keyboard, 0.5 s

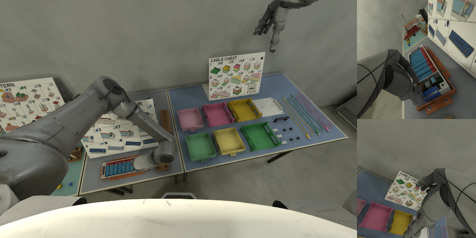R 300 231 498, 0 100 0, 1 0 100, 104, tips 9 -10 133, 25 112 135, 6 113 135, -11 113 131. L -206 749 207, -22 98 -1, 95 21 21, 0, tips 18 -39 122, 20 -61 124, 7 -48 72, -11 -45 63. Base. Camera 785, 0 82 57, 100 0 0

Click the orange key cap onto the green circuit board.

L> z7 thumb -1 5 0 index -1 -6 0 middle 0 0 7 ring 0 1 8
